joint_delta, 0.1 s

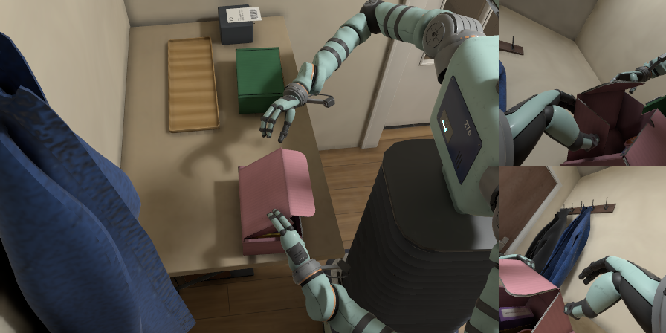R joints 25 65 -42 119 37 6 41, 444 -122 1027, 31 76 -57, 59 32 74, 46, tips 13 10 105, 18 68 105, 3 69 105. L joints 22 51 -45 104 8 28 42, 442 89 970, 32 -84 -43, -42 28 -86, 41, tips 12 -14 104, 18 -71 105, 4 -66 105. Torso joints 298. Base. Camera 514 599 1881, -1 -59 -80, -100 2 -1

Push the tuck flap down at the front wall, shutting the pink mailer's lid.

R459375641620562090635499t500500500i500500500m500500500 L501499499498500500500501t500501500i500501500m500499500 B500500500
